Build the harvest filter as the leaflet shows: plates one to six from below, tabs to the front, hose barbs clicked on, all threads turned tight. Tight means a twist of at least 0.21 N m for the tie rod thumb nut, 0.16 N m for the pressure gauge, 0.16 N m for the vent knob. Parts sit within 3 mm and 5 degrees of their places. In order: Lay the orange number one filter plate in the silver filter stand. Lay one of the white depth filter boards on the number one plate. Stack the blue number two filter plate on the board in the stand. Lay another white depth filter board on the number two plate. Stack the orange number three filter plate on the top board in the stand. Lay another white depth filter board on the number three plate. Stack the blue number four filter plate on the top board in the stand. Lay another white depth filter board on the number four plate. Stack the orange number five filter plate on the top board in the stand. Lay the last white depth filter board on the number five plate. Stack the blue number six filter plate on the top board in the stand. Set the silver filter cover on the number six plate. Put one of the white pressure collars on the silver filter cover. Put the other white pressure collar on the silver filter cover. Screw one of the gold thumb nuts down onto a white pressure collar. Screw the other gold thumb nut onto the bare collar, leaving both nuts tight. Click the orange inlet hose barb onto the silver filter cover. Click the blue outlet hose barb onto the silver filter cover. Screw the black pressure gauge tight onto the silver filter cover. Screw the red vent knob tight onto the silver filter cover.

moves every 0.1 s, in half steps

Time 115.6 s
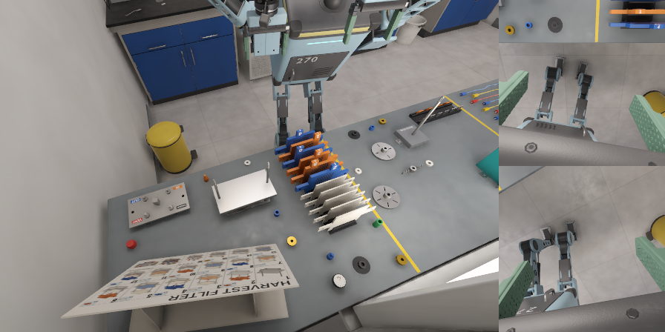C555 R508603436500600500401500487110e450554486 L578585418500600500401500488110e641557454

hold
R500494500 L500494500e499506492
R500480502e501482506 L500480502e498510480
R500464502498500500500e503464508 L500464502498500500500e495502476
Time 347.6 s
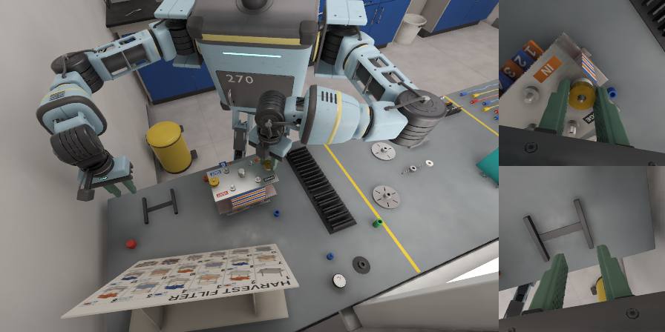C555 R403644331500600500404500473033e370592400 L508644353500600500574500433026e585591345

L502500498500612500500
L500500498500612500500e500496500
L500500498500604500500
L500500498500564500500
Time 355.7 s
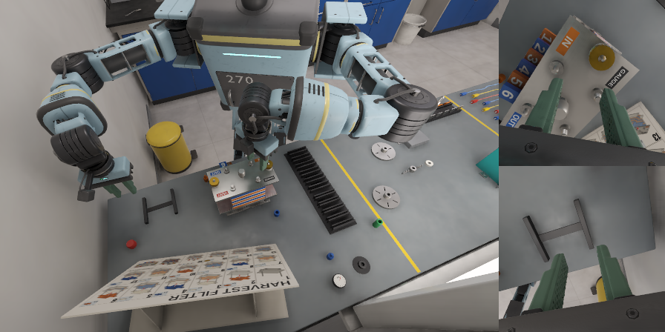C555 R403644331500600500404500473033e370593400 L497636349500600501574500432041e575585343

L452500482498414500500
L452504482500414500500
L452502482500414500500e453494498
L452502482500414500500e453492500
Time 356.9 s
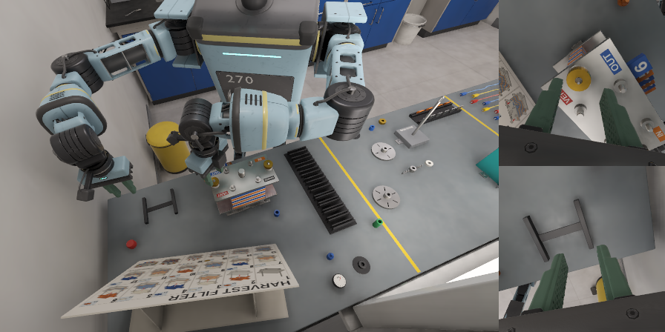C555 R403644331500600500404500473033e370592400 L468637339500600500547500589041e545584345

hold
hold
hold
L500516498498500500500
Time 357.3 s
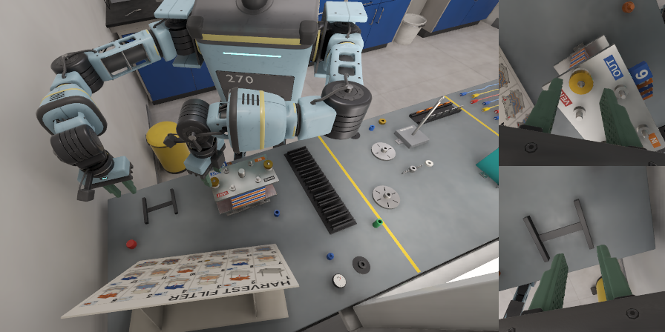C555 R403644331500600500404500473033e370592400 L467637338500600500543500590041e544583345

L498532498
L500536500
L500530498
L500518500
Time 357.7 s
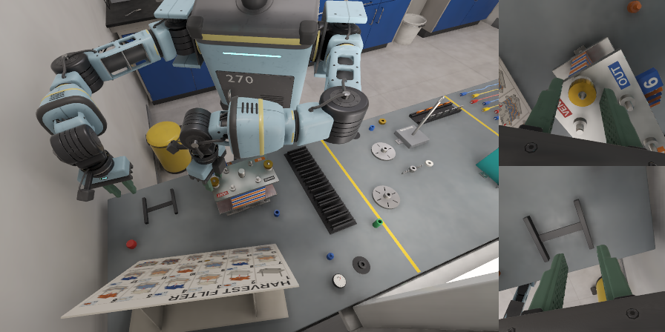C555 R403644331500600500404500473033e370592400 L467644338500600499543501590041e544587345

hold
hold
hold
L500500500500500502460
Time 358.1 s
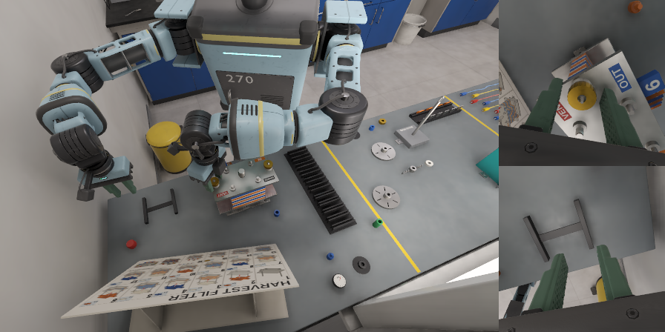C555 R403644331500600500404500473033e370592400 L467645338500600499543501590041e544588345

L500500500500500502460
L500500500500500500460
hold
hold
hold
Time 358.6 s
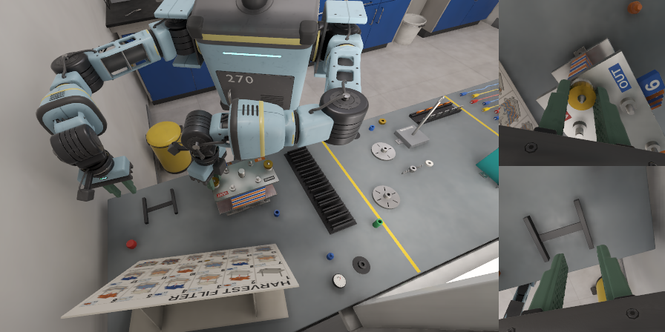C555 R403644331500600500404500473033e370592400 L467645338499600500543501590026e545588345

L500500498500524500500
L500500498500564498500
L502500498498596498500e500496500
L500500498498606500500
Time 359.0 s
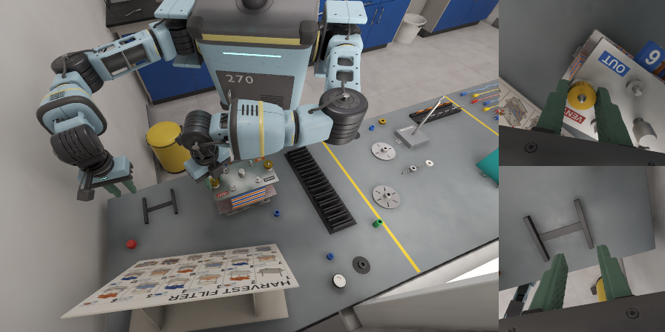C555 R403644331500600500404500473033e370592400 L467645338500600499582500558029e544588345

L500500498500606500500
L500500500500606500500e500500500
L498500500498580500500
L498500502498540500500
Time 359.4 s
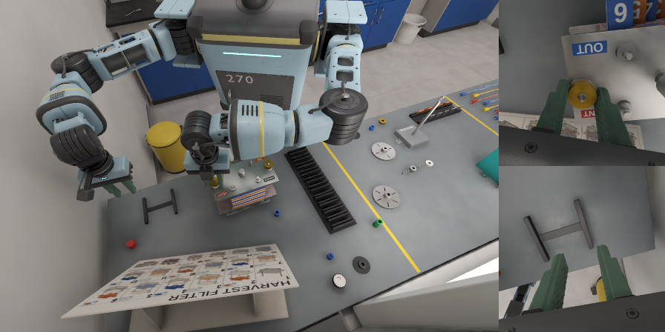C555 R403644331500600500404500473033e370592400 L467645338500600499600500497029e544588345

hold
L500500500
hold
L500500500500524500500
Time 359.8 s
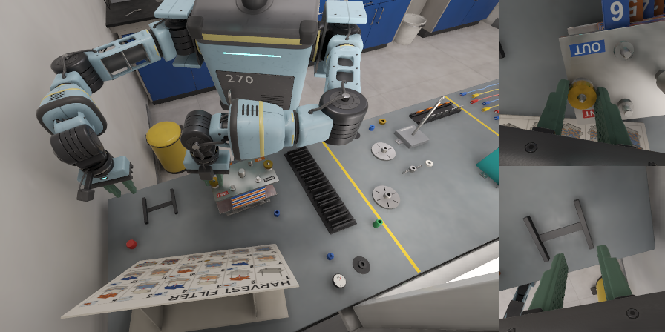C555 R403644331500600500404500473033e370592400 L467645338500600499600500493028e544588345

L500500500500566500500
L500500500500572500500
L500500500500538500500
hold
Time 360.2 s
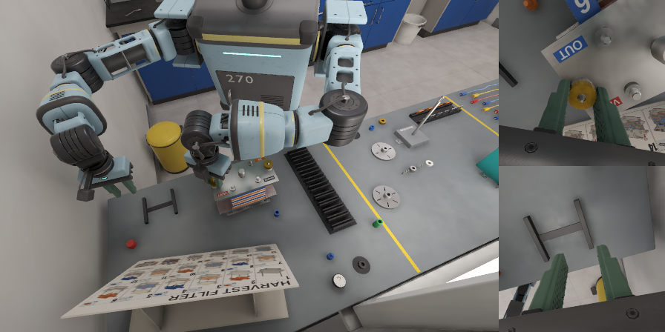C555 R403644331500600500404500473033e370592400 L467645338500600499590500457026e544589345

hold
R500500500500500500491 L500500500500500500511
hold
hold
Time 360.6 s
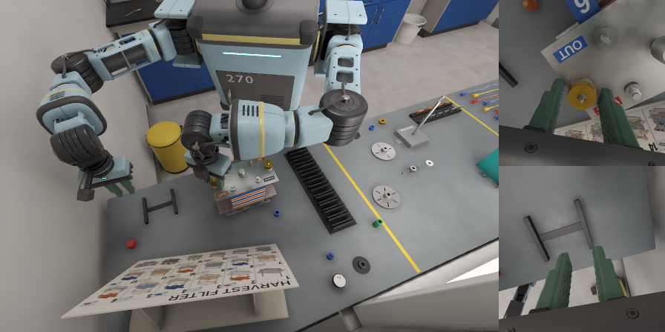C555 R403644331500600500404500473024e370592400 L467645338500600499590500457037e544589345

hold
R502502502 L500496500
R521510515500492500500 L500472500e500478500
R541520527500486500500 L508448501e508466499
R555528539500480500500 L538450499500498500500e539472493
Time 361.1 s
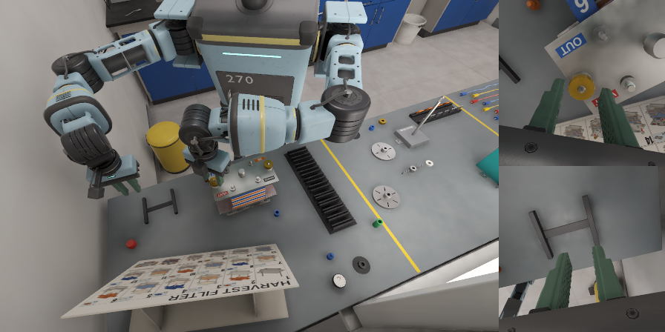C555 R408647334500600500405500468024e370593401 L467639338500600499590500457037e545585344

R565532546500476500500 L573468498e573482489
R573536546500474500500 L595482496500498500500
R575536548500474500500 L599490497500498500500
R571536549500474500500 L599496497502498500500
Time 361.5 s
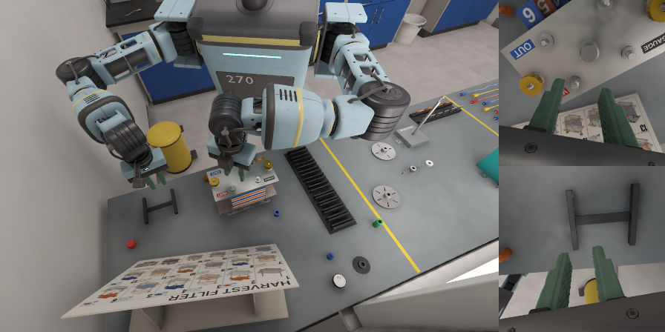C555 R423654344500600500413500450024e371597400 L486634337499600499591500458037e564582343

R571536549500476500500 L599500497e599500509
R571536549502476500500 L599504497502498498500e598500516
R571536549502474500500 L599508497e593504521
R569536547500476500500 L599512497500498500500e594510527
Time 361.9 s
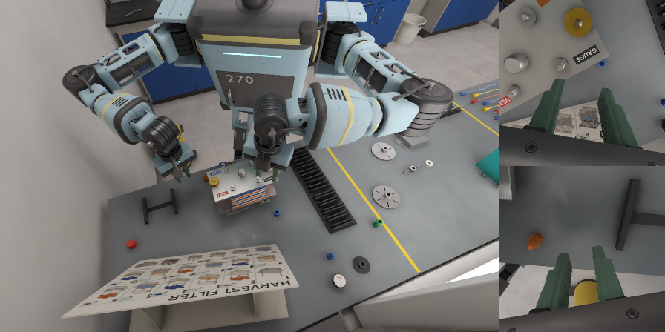C555 R439662355500600500425500434024e374602396 L508635337500600500591500459037e585583346

R564532544500478498500 L599512497500498500500e593510533
R553526538500480498500 L599514497e590510539
R539520528500486500500 L599514497502498498500e585508544
R521512515500492500500 L599512497502496498500
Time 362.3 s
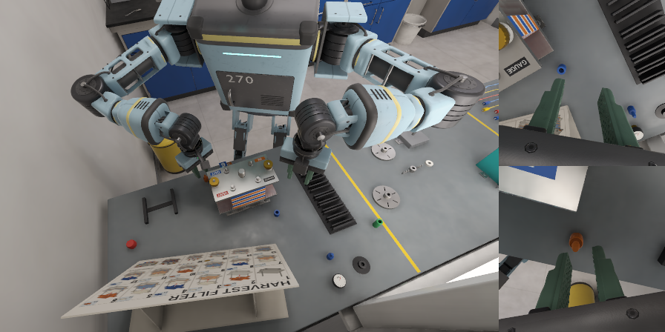C555 R451668363500600500435500424024e379606392 L530638336500600500592500461037e606585354

L599512497
L599512497500498500500
R500498500 L599512497500498500500
L599514495
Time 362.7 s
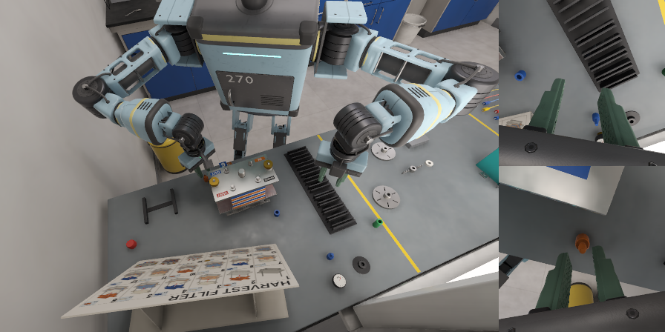C555 R452669363500600500436500423024e380607391 L552640335500600500593500463037e623588368

L597514496500498498500
L595512498
L589510499500498500500
L575508497500498500500
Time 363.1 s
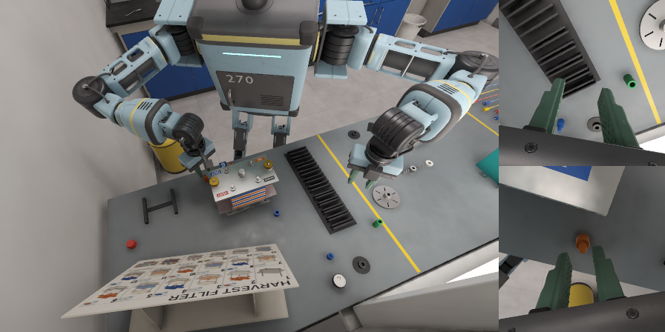C555 R452669363500600500436500423024e380607391 L573643334500600500593500464037e634590382

L557508498
L530504499
hold
hold
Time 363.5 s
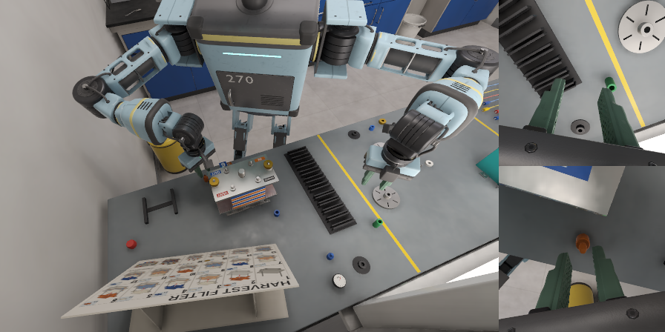C555 R452669363500600500436500423024e380607391 L581644334500600500593500464037e637590387

hold
R500516498 L500500500
R500532498502500502500
R498534500
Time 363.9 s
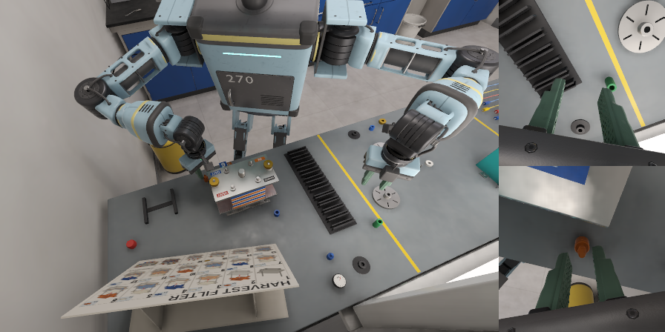C555 R451672363500600500436500423024e381608391 L581644334500600500593500464037e637590387

R500528500
R500518502
R500506500
hold
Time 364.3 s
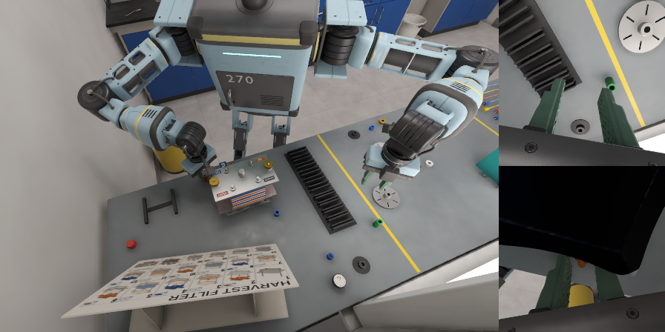C555 R451676363500600501436500423024e381610391 L581644334500600500593500464037e637590387

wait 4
R500498502
hold
hold
hold
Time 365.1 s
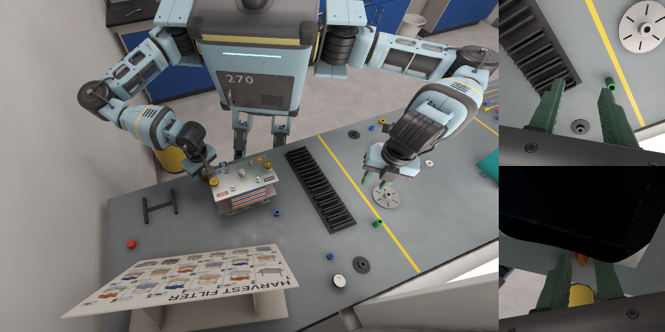C555 R451676363500600501436500423024e381610392 L581644334500600500593500464037e637590387

R500500498500500500476
hold
R500500500
hold
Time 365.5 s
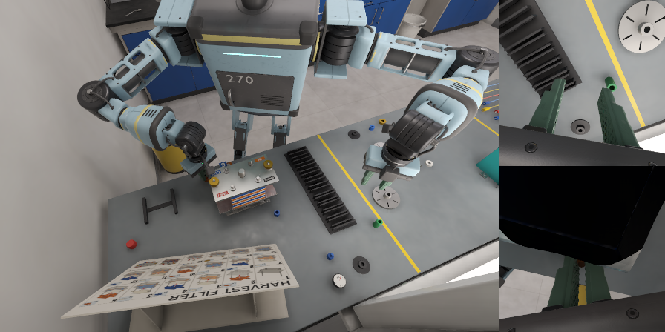C555 R451676363500600501436500423008e381610392 L581644334500600500593500464037e637590387

R500486500
R500460500e495472495
R506434499500502500500
R514418498500504500500
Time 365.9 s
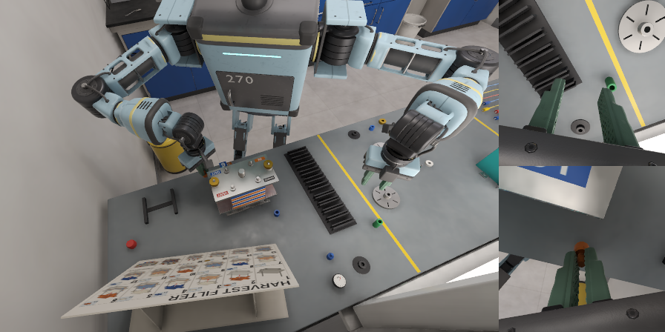C555 R452665363500600500435500424008e380605390 L581644334500600500593500464037e637590387

R522410496500506500500
R526408498500506500500
R532410497500506500500
R537412494500508500500
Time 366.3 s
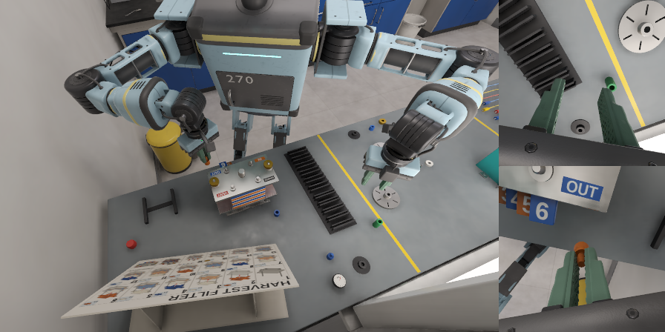C555 R458645362500600500431500427008e384597385 L581644334500600500593500464037e637590387

R549422492500508500500e544454462
R565438489502508498500e556458458 Le500492500
R579458486500508498500
R589480485500508500500
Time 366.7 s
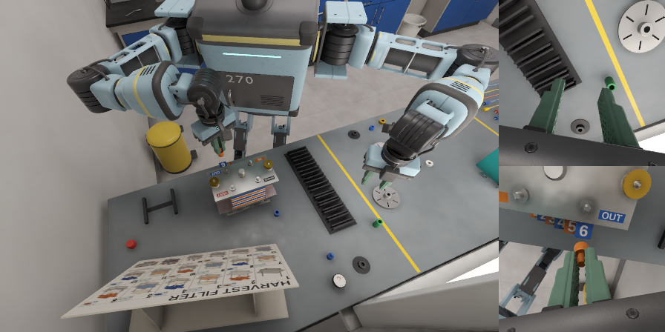C555 R473633360500600500427500432008e396588376 L581644334500600500593500464037e637589387

R593496486500508500500
R591504486500506500500
R575510489498504498500
R554516493498504498500
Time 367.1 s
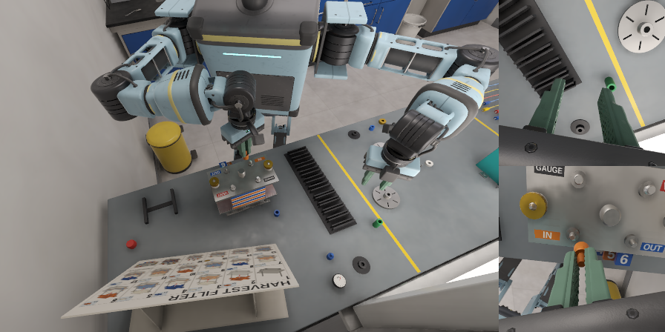C555 R492634357500600500424500435008e414588368 L581644334500600500593500464037e637589387

R532516495
hold
hold
R500500500
hold
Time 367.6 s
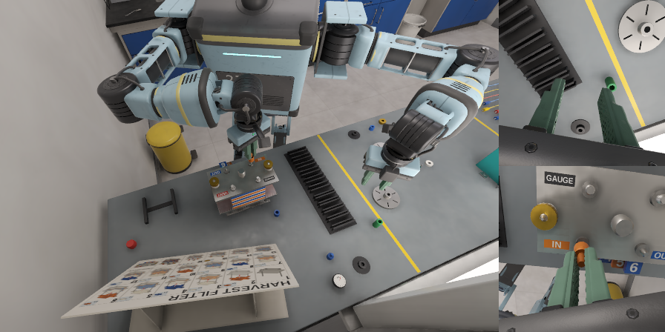C555 R494636356500600499424500436008e418589367 L581644334500600500593500464037e637589387

R500502500502500502500
R496508501505500503500
R496512503504500501500
R498514502
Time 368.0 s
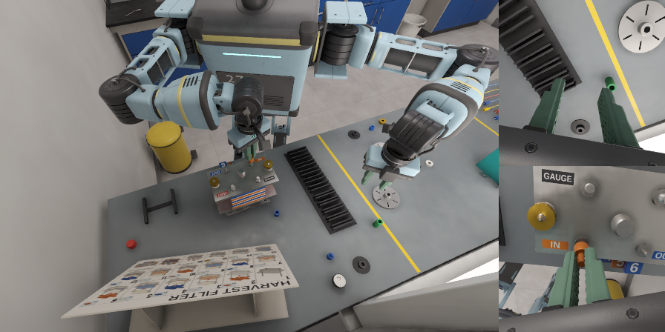C555 R494637357499600502423501436008e418590367 L581644334500600500593500464037e637589387

R500514500
R500516500
R500518500
R500520500e500504500
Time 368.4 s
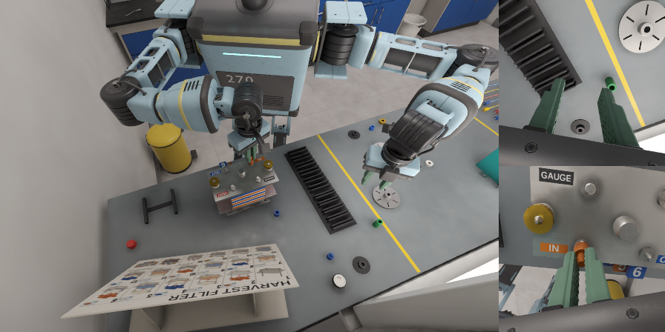C555 R494640357499600502423501436008e418591367 L581644334500600500593500464037e637589387

R500528500
R498534500
R498534500502500502500
hold
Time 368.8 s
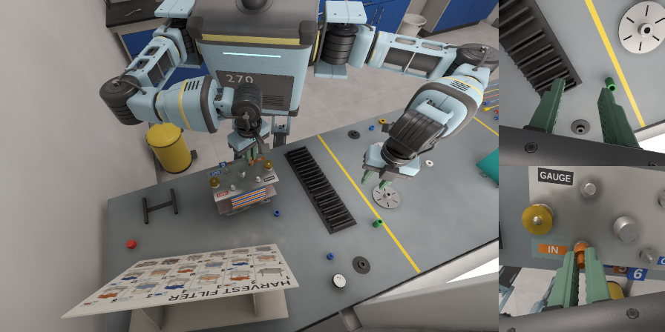C555 R494641357500600501423500436008e418591367 L581644334500600500593500464037e637589387

hold
R500524500
R500514500
R500506500
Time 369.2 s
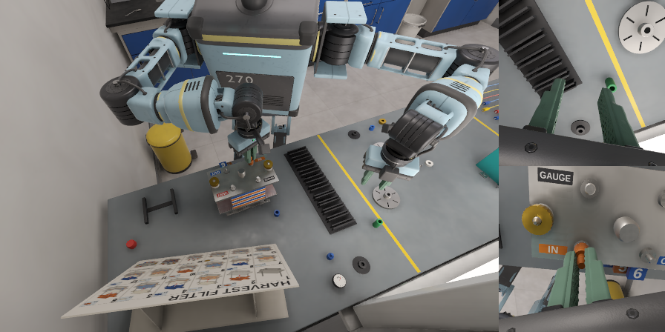C555 R494641357499600502423500436008e418591367 L581644334500600500593500464037e637589387

R500500500
R500498500
L500500500
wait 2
R500498500500500500510 L500502500500500500487
